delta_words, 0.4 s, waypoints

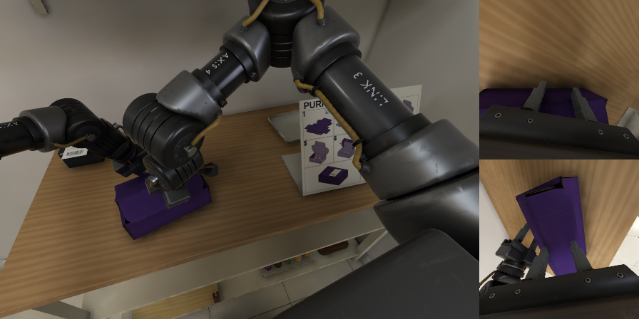R -184 434 319, -37 85 37, 42 51 -75, 43. L -278 524 458, 25 92 30, 82 -37 43, 49. Base. Head -24 46. Camera 585, 0 72 70, 100 0 0

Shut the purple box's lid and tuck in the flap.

R down 1 tipaway 0 open 1 L right 1 down 2 near 1 tipaway 0 open 1 B500500501 E501500
